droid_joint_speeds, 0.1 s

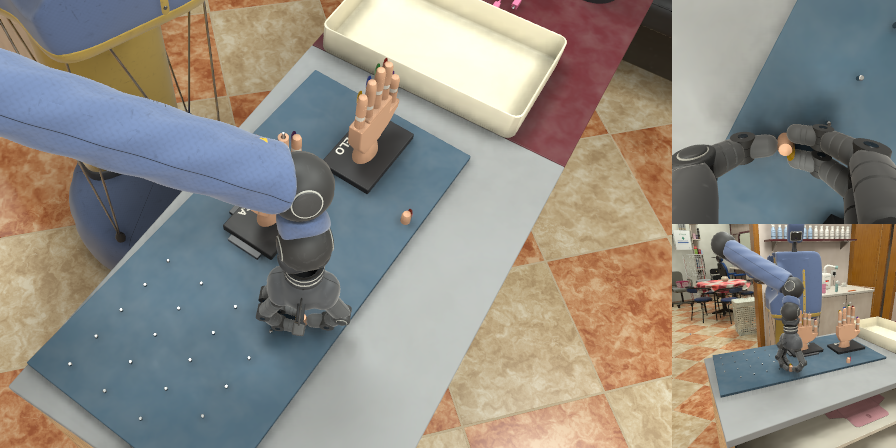R joints 112 20 -127 87 -61 21 -67, 870 -122 19, 1 0 -100, -73 -69 0, 9, tips 0 -18 159, 15 12 160, -15 15 160. Torso joints 614. Camera 1225 -416 1101, -37 36 -85, 63 78 6

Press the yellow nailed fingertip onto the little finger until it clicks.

[0.00, 0.00, 0.00, 0.01, 0.00, 0.00, 0.00, 1.00, 0.000, 0.016, -0.006, 0.000, -0.015, -0.006, 0.000, -0.011, -0.005, 0.000]
